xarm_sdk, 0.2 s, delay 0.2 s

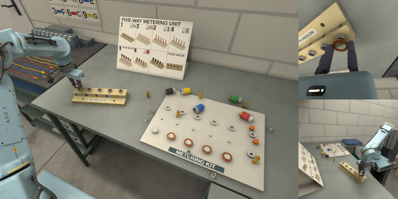R 548 333 79, 1 0 -100, 0 100 0, 33. Base. Camera 118 -313 599, 63 33 -70, 42 -91 -5
arm.set_servo_cartesian([548.0, 333.4, 79.4, 179.7, 0.4, 179.9])
arm.set_gripper_position(392)
base.move(0.0, 0.0, 0.0)

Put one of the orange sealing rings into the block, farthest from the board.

arm.set_servo_cartesian([548.2, 333.1, 76.8, 179.6, 0.5, 179.9])
arm.set_gripper_position(366)
base.move(0.0, 0.1, 0.0)
